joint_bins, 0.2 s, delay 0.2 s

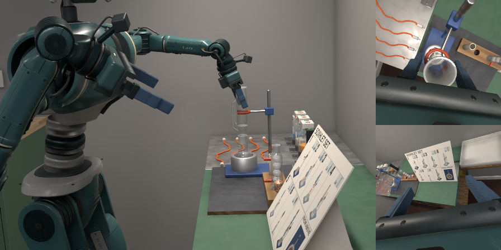R joints -14 53 64 125 -76 91 1, 339 -400 447, 70 48 -53, 40 -88 -27, 110. L joints -14 94 8 103 -99 65 32, 439 506 270, 34 10 -94, 26 -96 -1, 64. Torso joints 488. Base. Camera 546 -1320 580, -16 97 -20, 99 15 -6

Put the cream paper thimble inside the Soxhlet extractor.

128 128 128 128 128 128 128 255 147 106 137 133 115 160 123 149 128 128 128 128
